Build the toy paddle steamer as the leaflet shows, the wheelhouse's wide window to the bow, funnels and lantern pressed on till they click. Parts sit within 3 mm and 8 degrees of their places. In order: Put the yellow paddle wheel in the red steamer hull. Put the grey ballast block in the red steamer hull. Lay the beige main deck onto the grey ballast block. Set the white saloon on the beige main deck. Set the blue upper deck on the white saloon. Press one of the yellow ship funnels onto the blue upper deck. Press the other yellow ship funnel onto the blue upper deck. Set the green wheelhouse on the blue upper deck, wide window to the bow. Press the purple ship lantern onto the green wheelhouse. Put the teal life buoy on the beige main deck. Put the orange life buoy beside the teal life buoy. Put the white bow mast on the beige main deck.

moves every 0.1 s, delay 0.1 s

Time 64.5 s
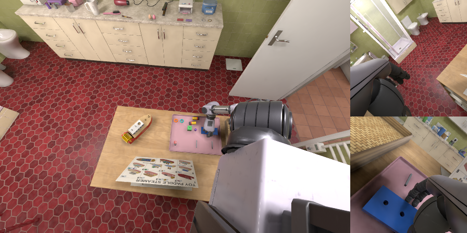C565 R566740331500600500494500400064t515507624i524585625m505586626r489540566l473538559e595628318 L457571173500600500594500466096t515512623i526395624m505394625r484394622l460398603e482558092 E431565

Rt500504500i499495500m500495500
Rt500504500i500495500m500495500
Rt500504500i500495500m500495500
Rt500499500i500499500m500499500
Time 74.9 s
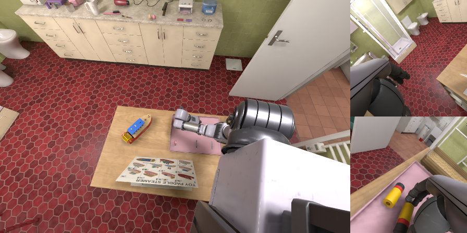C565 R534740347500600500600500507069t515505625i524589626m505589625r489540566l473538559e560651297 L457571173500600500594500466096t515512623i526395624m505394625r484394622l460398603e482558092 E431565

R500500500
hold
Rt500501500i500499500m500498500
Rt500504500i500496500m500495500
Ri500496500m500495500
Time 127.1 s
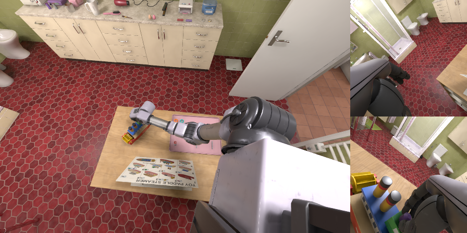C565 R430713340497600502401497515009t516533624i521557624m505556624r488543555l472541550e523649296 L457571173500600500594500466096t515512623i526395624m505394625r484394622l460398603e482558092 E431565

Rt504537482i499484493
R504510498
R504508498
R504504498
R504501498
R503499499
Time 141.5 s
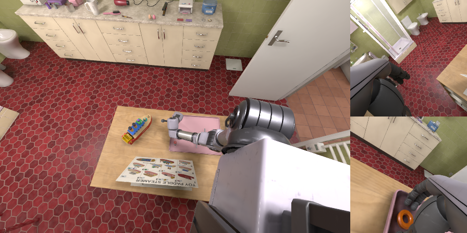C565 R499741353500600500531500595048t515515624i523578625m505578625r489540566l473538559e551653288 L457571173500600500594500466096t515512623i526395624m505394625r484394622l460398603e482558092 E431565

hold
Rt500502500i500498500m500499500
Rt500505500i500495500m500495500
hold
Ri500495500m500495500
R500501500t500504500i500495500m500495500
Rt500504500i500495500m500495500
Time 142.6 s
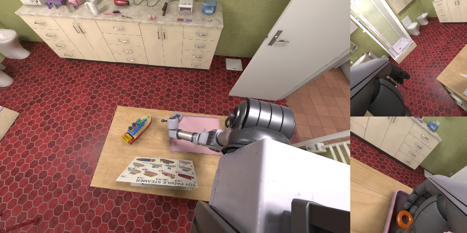C565 R499741353500600500531500595033t515520624i522569626m505567625r489540566l473538559e551653288 L457571173500600500594500466096t515512623i526395624m505394625r484394622l460398603e482558092 E431565

Rt500501500i499494500m500499500
Rm500501500
Rt502517496i499492497m500493497r500500499l500500499
Rt503532490i499486495m500486494r500500497l500500497
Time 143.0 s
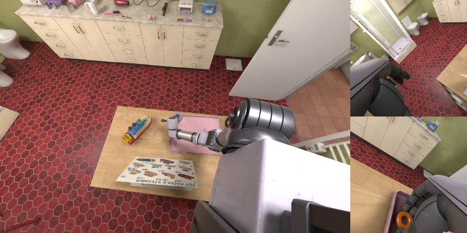C565 R499741353501600500532499595029t514520625i522564626m505565626r489540566l473538559e551653289 L457571173500600500594500466096t515512623i526395624m505394625r484394622l460398603e482558092 E431565

R500501499t504541484i498480492m500481491
R499497499500499500500r500500497l500500498
R497492499500498500500i498479492m500480491r500500497l500500498
R489484499500495500500l500500498
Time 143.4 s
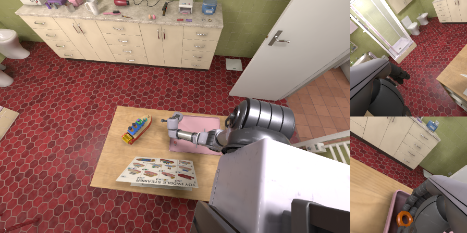C565 R499740353501600500531499595025t514524624i522564625m505564625r489540563l473538556e551653288 L457571173500600500594500466096t515512623i526395624m505394625r484394622l460398603e482558092 E431565

R479477499500491500500t506539484r500500497l500500498
R465472499500485500500
R455471498500480500500r500501497l500501498
R445473498500476500500
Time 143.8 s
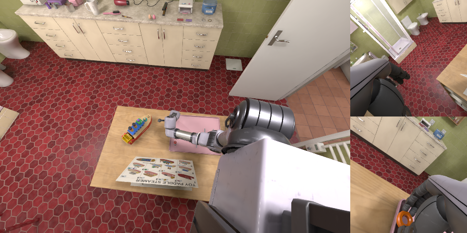C565 R491732352501600501519499598025t514524624i522564625m505564625r489540559l473538554e551653287 L457571173500600500594500466096t515512623i526395624m505394625r484394622l460398603e482558092 E431565

R440477497500473500500
R438481497499472501500r500501499l500501498
R438485497499473501500
R439490498500473501500
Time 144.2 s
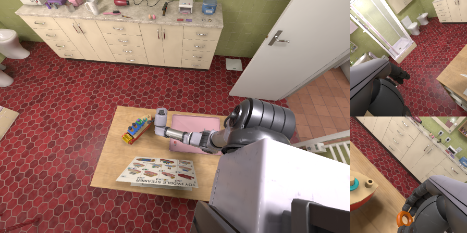C565 R467722351501600500481500598025t514524624i522564625m505564625r488541557l472539552e540653287 L457571173500600500594500466096t515512623i526395624m505394625r484394622l460398603e482558092 E431565

R443496497500475501500r500501499l500501500
R455502498500479500500
R464506499500483500500
R478509499500490501500
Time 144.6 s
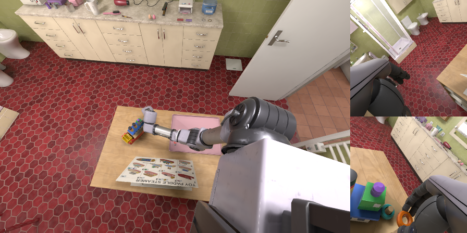C565 R444719349500600500448500586025t514524624i522564625m505564625r488543556l472540551e525650290 L457571173500600500594500466096t515512623i526395624m505394625r484394622l460398603e482558092 E431565

R490509499500495501500
R497506499
hold
hold
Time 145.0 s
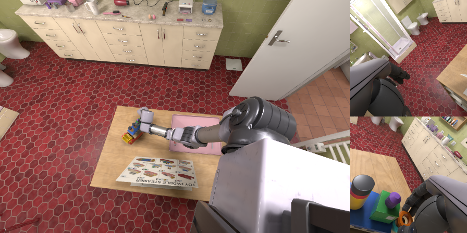C565 R437723349500600500440500580025t514524624i522564625m505564625r488543556l472540551e519648291 L457571173500600500594500466096t515512623i526395624m505394625r484394622l460398603e482558092 E431565

hold
R500502501
R500503502
R500505502500500499500
R501507501
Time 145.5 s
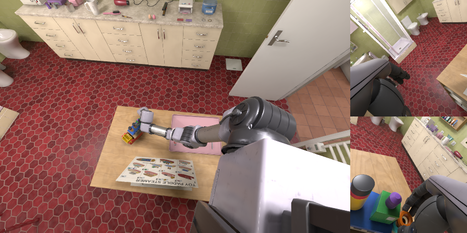C565 R437723349500600500440499580025t514524624i522564625m505564625r488543556l472540551e519648291 L457571173500600500594500466096t515512623i526395624m505394625r484394622l460398603e482558092 E431565

R500509500
R500510500
R500508500t507539484
R500506500
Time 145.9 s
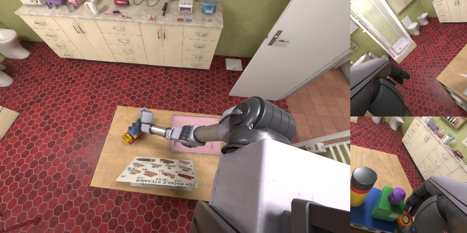C565 R437727349501600500440500580025t514524624i522564625m505564625r488543556l472540551e517647292 L457571173500600500594500466096t515512623i526395624m505394625r484394622l460398603e482558092 E431565

hold
hold
hold
Rt502521495i499489497m500490496
R500500499t499500500i500499500m500499500
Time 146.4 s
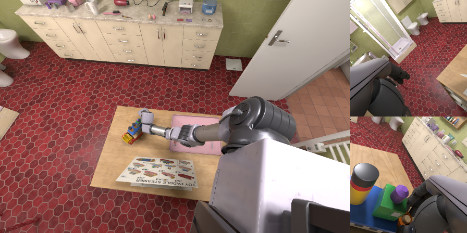C565 R437728349501600501440500580025t516524624i522564625m505563625r488543556l472540551e516647293 L457571173500600500594500466096t515512623i526395624m505394625r484394622l460398603e482558092 E431565

Rt500499500i500501500m500501500
hold
R500500500t501501500i500501500m500501500
Rt500500499i500501500m500501500
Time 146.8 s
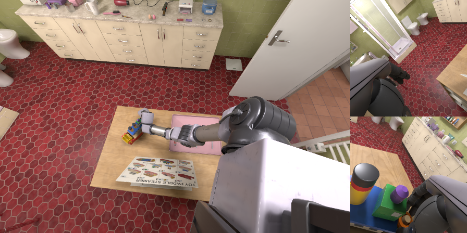C565 R437728349501600501440500580029t515521625i522565626m505565626r488543556l472540551e516647292 L457571173500600500594500466096t515512623i526395624m505394625r484394622l460398603e482558092 E431565

Rt500497500i500505500m500505500
Rt500495499i501510499m500510499r500498505l500498504
R501496499t500496500m500510500r500499505l500499504
R504492497500498500500t500499500i500505500m500505500r500499505l500499504
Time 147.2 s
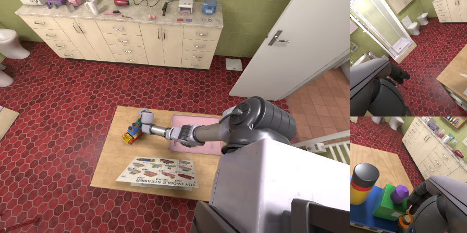C565 R437728349501600500440500580037t516518624i523571626m505570625r488542557l472540552e516647293 L457571173500600500594500466096t515512623i526395624m505394625r484394622l460398603e482558092 E431565

R513485491500493500500t499502500i500501500r500499505l500499504
R522479483500488500500r500499505l500499504
R535479473500482500500l500499503
R544482465500477500500
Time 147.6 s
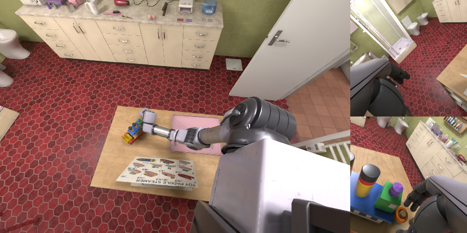C565 R442722346500600501433500574042t515518624i523575625m505575625r489540564l473538558e526651289 L457571173500600500594500466096t515512623i526395624m505394625r484394622l460398603e482558092 E431565

R551486461499474500500
R553490459499472500500
R553492459499471500500
R552494459499472500500
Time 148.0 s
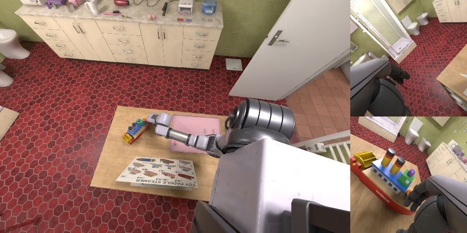C565 R462716331500600501411500546041t515519624i523575625m505575625r489540566l473538559e554654281 L457571173500600500594500466096t515512623i526395624m505394625r484394622l460398603e482558092 E431565

R552496460499472500500
R553499460499472500500
R550502462499474500500
R544504465498477500500
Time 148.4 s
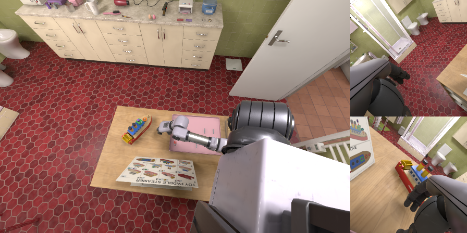C565 R484714314500600501400500508041t515519624i523575625m505575625r489540566l473538559e578648277 L457571173500600500594500466096t515512623i526395624m505394625r484394622l460398603e482558092 E431565

R532505474498483500500
R521505484499488500500
R509503493
hold
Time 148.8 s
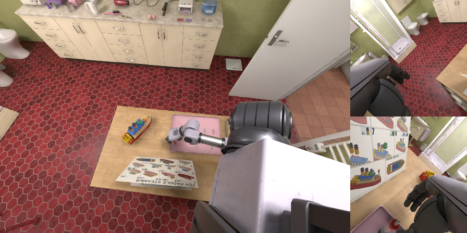C565 R498715303499600500402499482041t515519624i523575625m505575625r489540566l473538559e591642276 L457571173500600500594500466096t515512623i526395624m505394625r484394622l460398603e482558092 E431565

hold
hold
R501503500t500503500i500497500m500496500
R501506500500500499500i500499500m500498500
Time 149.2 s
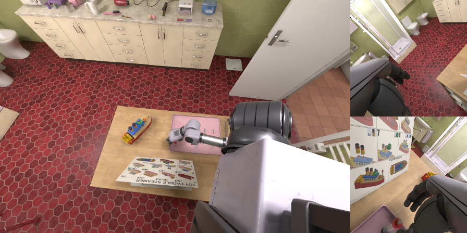C565 R499716303499600500402499480041t515519624i523575625m505575625r489540566l473538559e592642276 L457571173500600500594500466096t515512623i526395624m505394625r484394622l460398603e482558092 E431565

R501510500t501515497i499493499m500493498r500500498l500500499
R500513500t500501500i500498500m500498500r500500501l500500501
R501515500t501504500i500497500m500496500r500499500l500500501
R500514500t501513497i499492499m500492498r500500498l500500498
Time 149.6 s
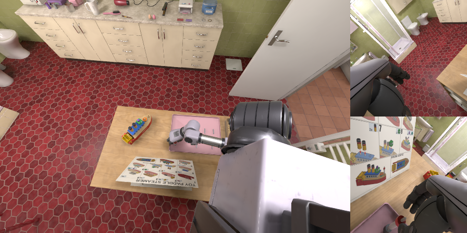C565 R500719303500600500402500480027t515528623i523570625m505569624r489540565l473538559e590643276 L457571173500600500594500466096t515512623i526395624m505394625r484394622l460398603e482558092 E431565

R500511500t500497501i500500501m500501500r500500501l500499500
R500507500i500503501m500504501r500500501l500500501
R500503500l500500501
hold
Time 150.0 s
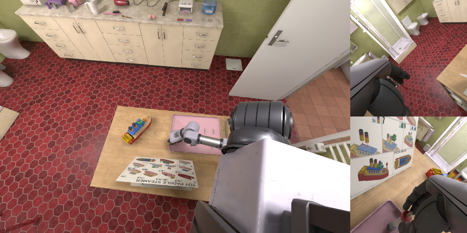C565 R500724303500600500402500480027t515527624i522569625m505569625r489540566l473537559e589644276 L457571173500600500594500466096t515512623i526395624m505394625r484394622l460398603e482558092 E431565

hold
hold
Rt500503500i500497500m500498500
Rt500506500i499494500m500495500
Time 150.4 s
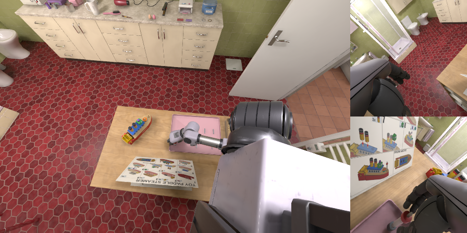C565 R500724303500600500402500480033t515523624i523571626m505570625r489540566l473537559e588644276 L457571173500600500594500466096t515512623i526395624m505394625r484394622l460398603e482558092 E431565

Ri499494500
Rt500505500i499494500m500495500
Rt500504500i499494500m500495500
Rt500504500i499494500m500495500
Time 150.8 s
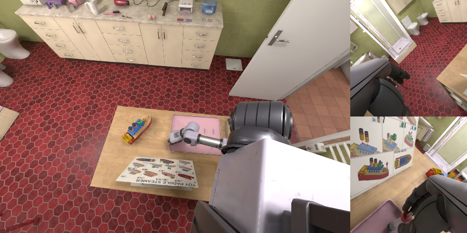C565 R500724303500600500402500480021t515529624i522564626m505565625r489540566l473537559e588644276 L457571173500600500594500466096t515512623i526395624m505394625r484394622l460398603e482558092 E431565

Rt500504500i499493500m500495500
Rt500499500i500498499m500495500
Rt501507498i500494498m500497499
Rt502523492i499488496m500492496r500500498l500500498
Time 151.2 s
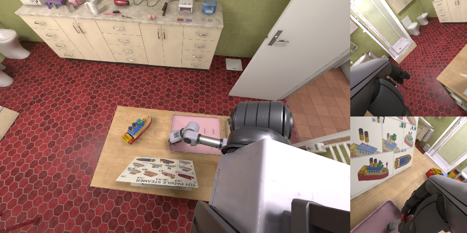C565 R500724303500600500402500480015t515530625i521559626m505560626r489540566l473537559e588644276 L457571173500600500594500466096t515512623i526395624m505394625r484394622l460398603e482558092 E431565

Rt504536484i499483493m500487492r500500497
Ri499482493r500500497l500500497
Ri498481492m500485492r500500497
R500497500t505533485m500484492r500500497l500500498
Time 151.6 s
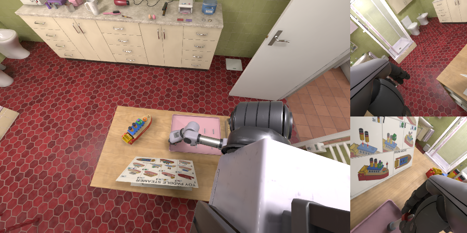C565 R500724303500600500402500480011t514533624i521558626m505560625r489540563l473537557e588644276 L457571173500600500594500466096t515512623i526395624m505394625r484394622l460398603e482558092 E431565

R499493501t505534485m500483492r500500497l500500498
R495487505
R489482511500502500500t506535483i498480491m500483491r500501497l500501498
R480478521500504500500t506535483i498479491m500482491l500501498
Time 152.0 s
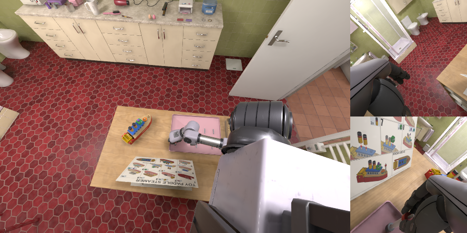C565 R499722303500600500402500481010t514534624i521558626m505560625r489540560l473537555e589643276 L457571173500600500594500466096t515512623i526395624m505394625r484394622l460398603e482558092 E431565

R472477529500505500500t506536482m500481490r500501498l500501498
R462479537500506500500r500501498l500501498
R457482542500507500500
R454484546500508500500
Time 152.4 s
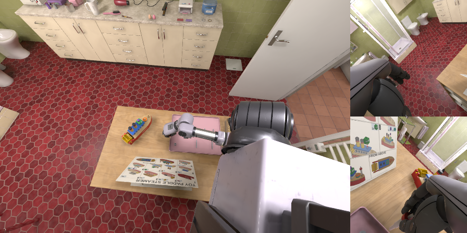C565 R488713314500600500401500487010t515534624i521558626m505560625r488541557l473539552e582646286 L457571173500600500594500466096t515512623i526395624m505394625r484394622l460398603e482558092 E431565

R454487547500509500500
R454491546500509500500
R454493545501508500500
R453496547501508500500
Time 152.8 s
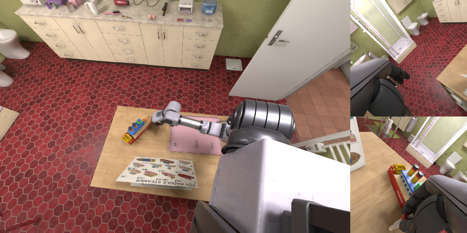C565 R468707333501600499400501500010t515534624i521558626m505560625r488542556l472539551e564650299 L457571173500600500594500466096t515512623i526395624m505394625r484394622l460398603e482558092 E431565

R456500544501508500500
R462503537501507500500
R471505528501505500500
R481506518501504500500
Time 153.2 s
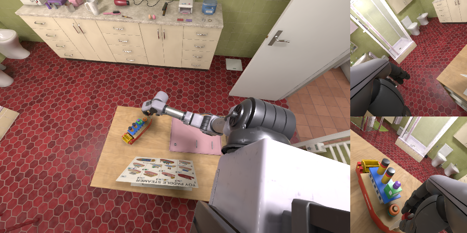C565 R450707351501600499401501510010t515534624i521558626m505560625r488542556l472539551e541648308 L457571173500600500594500466096t515512623i526395624m505394625r484394622l460398603e482558092 E431565

R490505510
R496504503
hold
hold
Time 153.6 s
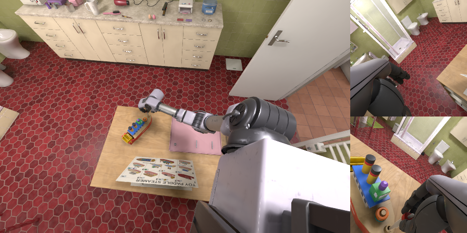C565 R444709356501600499401501514010t515534624i521558626m505560625r488542556l472539551e533647310 L457571173500600500594500466096t515512623i526395624m505394625r484394622l460398603e482558092 E431565

hold
R501501499501500501500
R501502499501500503500
R501504498
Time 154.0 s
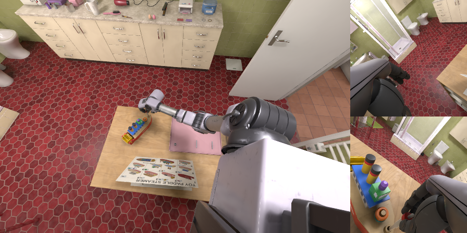C565 R444709356500600500401500514010t515534624i521558626m505560625r488542556l472539551e534647309 L457571173500600500594500466096t515512623i526395624m505394625r484394622l460398603e482558092 E431565

R501505499500500502500
R500505499
R501504500
Ri498478490m500481489r500501500l500501499
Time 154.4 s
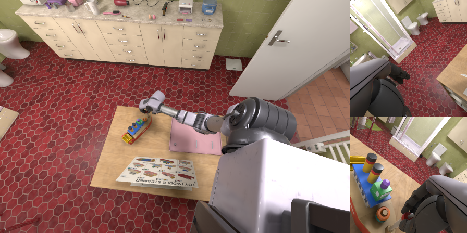C565 R444711356497600500401497514010t515534624i521558626m505560625r488542556l472539551e535647309 L457571173500600500594500466096t515512623i526395624m505394625r484394622l460398603e482558092 E431565

hold
hold
R500501500
R500503500
